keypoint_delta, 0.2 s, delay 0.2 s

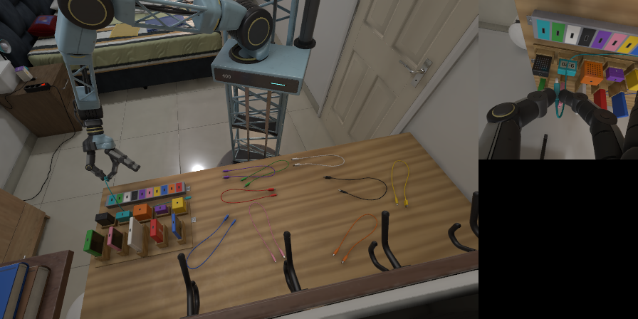R -604 811 519, 7 76 -64, 97 11 24, 1, tips 0 -15 175, 30 121 160, 0 10 177, -30 126 155. Camera 1016, -3 81 58, 100 4 0

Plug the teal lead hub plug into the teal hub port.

R442584502533470475525465473t500531483i500505496m500455468r500499501
